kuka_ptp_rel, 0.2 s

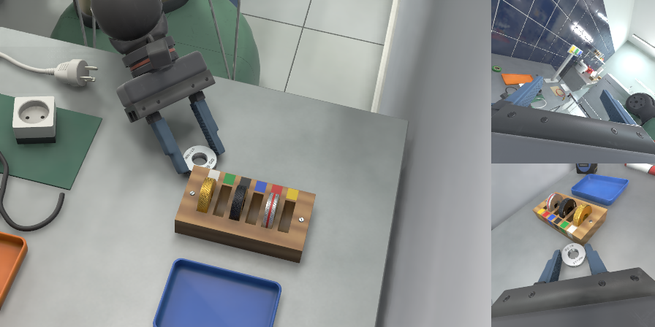R joints 0 -8 8 107 12 -54 156, 765 -234 16, 80 13 -58, 16 -99 0, 44. L joints 28 9 -14 134 -92 78 6, 541 -33 545, -5 -100 -7, -90 1 43, 110. Torso joints 828. Camera 1326 -503 861, -50 31 -81, 44 90 7

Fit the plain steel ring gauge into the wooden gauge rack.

R: PTP_REL {A1 0.03, A2 0.53, A3 -0.38, A4 0.61, A5 0.57, A6 -0.51, A7 -0.69}
R: GRIP(34.2)
